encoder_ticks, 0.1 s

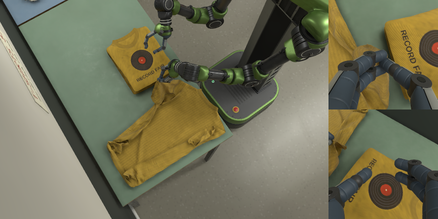R joints 24 8 125 56 -114 46, 566 -277 1039, 80 15 -58, 40 -85 34, 34, tips 0 -26 145, 12 25 146, -12 25 146. L joints -28 22 99 38 -83 88, 607 -131 979, 55 -25 -80, -41 -91 0, 0, tips 0 2 144, 12 -3 148, -12 0 146. Torso joints 610. Base. Camera 987 468 2715, -16 -25 -96, -82 58 -1
2324,2137,3475,2680,749,2567,34,0,-26,145,12,25,146,-12,25,146,1726,2294,3172,2477,1109,3053,0,0,2,144,12,-3,148,-12,0,146,610,0,0,2048

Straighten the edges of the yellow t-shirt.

2323,2138,3476,2680,748,2568,34,0,-26,145,12,25,147,-12,25,147,1727,2294,3172,2477,1108,3053,0,0,-19,131,12,18,136,-12,16,137,610,0,0,2048
